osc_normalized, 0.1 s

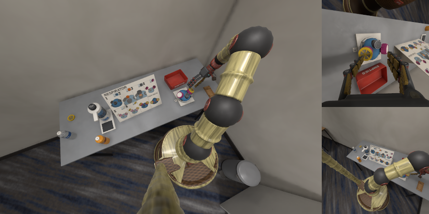R 502 -235 169, -6 52 -85, -12 85 52, 81. Base. Camera 36 170 936, 40 -10 -91, -25 -97 0

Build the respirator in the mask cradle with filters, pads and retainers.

[-0.019, 0.157, 0.041, -0.067, -0.012, 0.006, -0.23, 0.000, 0.000, 0.000]
